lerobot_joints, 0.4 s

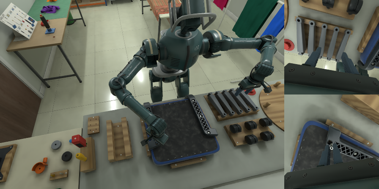R joints 90 46 -94 82 -89 87 -95, 533 -278 159, -1 0 -100, -76 -65 1, 10. L joints 105 76 -98 122 -83 94 -134, 365 326 222, 0 0 -100, 1 -100 0, 60. Torso joints 369. Base. Camera 766 -377 968, -57 8 -82, 18 98 -3
{"right_j1.pos": 90.5, "right_j2.pos": 45.8, "right_j3.pos": -93.7, "right_j4.pos": 81.7, "right_j5.pos": -88.9, "right_j6.pos": 87.0, "right_j7.pos": -94.5, "right_grip.pos": 9, "left_j1.pos": 105.4, "left_j2.pos": 76.2, "left_j3.pos": -97.9, "left_j4.pos": 121.7, "left_j5.pos": -83.3, "left_j6.pos": 94.1, "left_j7.pos": -134.1, "left_grip.pos": 55, "t1.pos": 368.9, "forward.pos": 0.0, "left.pos": 0.0, "turn_left.pos": 0.0}

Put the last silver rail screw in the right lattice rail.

{"right_j1.pos": 88.5, "right_j2.pos": 44.5, "right_j3.pos": -94.2, "right_j4.pos": 80.8, "right_j5.pos": -89.9, "right_j6.pos": 84.8, "right_j7.pos": -94.0, "right_grip.pos": 7, "left_j1.pos": 105.4, "left_j2.pos": 76.2, "left_j3.pos": -97.9, "left_j4.pos": 121.7, "left_j5.pos": -83.2, "left_j6.pos": 94.0, "left_j7.pos": -134.2, "left_grip.pos": 55, "t1.pos": 369.0, "forward.pos": 0.0, "left.pos": -0.1, "turn_left.pos": 0.0}
